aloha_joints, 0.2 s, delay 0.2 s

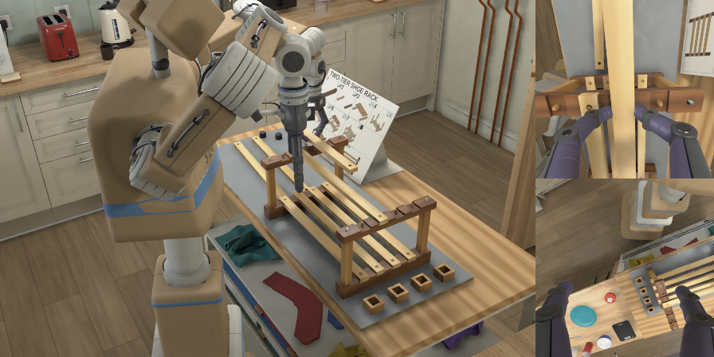R joints 144 28 -99 117 -84 50 87, 284 -199 526, 0 0 -100, 0 100 0, 126, tips 0 -74 146, 0 74 147. L joints 105 53 -119 93 -73 8 -27, 391 419 259, 0 1 -100, 91 41 0, 21, tips 0 17 145, 0 -20 146. Torso joints 750. Base. Camera 195 -1260 1161, 3 85 -53, 100 -6 -5
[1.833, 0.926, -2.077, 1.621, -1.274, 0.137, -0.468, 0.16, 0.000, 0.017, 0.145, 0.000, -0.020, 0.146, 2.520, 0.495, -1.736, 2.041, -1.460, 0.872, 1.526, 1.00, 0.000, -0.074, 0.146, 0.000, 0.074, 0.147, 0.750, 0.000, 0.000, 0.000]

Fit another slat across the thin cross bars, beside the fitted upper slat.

[1.768, 0.642, -2.007, 1.502, -1.266, 0.177, -0.291, 0.05, 0.000, -0.014, 0.128, 0.000, 0.025, 0.117, 2.521, 0.495, -1.734, 2.042, -1.460, 0.873, 1.528, 1.00, 0.000, -0.074, 0.146, 0.000, 0.074, 0.147, 0.750, 0.000, 0.000, 0.000]
